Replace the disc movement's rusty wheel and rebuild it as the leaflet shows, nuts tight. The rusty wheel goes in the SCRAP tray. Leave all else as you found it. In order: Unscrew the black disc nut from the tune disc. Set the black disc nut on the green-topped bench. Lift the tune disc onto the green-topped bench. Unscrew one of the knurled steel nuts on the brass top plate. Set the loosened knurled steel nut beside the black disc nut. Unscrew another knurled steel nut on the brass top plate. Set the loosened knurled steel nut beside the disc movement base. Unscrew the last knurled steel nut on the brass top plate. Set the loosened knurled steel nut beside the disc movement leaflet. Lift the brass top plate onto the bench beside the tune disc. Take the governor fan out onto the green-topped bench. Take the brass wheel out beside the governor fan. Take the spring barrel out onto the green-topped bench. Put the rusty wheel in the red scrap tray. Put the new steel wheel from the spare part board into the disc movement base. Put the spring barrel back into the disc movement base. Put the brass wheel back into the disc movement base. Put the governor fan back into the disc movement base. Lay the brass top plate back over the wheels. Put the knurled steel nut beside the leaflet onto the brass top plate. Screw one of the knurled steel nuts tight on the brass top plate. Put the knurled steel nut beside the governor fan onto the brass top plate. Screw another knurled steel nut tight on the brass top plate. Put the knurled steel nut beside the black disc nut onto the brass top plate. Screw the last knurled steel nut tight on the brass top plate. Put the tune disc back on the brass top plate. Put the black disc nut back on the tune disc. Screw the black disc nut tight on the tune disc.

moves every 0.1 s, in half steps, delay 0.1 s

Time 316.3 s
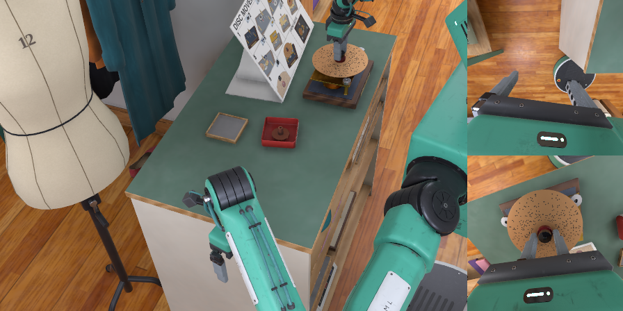C548 R553777599500600500460500408034e645718617 L478752406501600500557500582110e515737331

R501500501499390501500
R503498500499392501500
R503498500499392501500e497502500
R501498499499392501500
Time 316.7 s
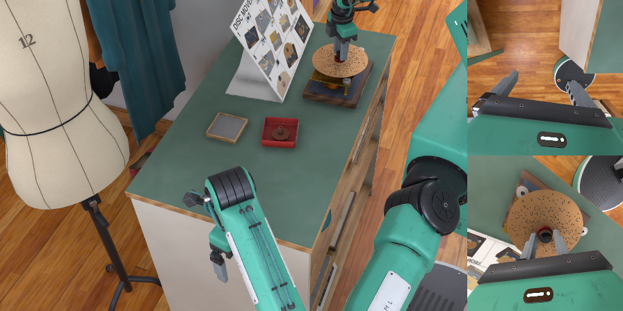C548 R553777599500600500541500409034e645720617 L478752406501600500557500582110e515737331

R501498499500390500500
R503500500500392500500
R503500500499390501500e500500500
R503498500499392501500
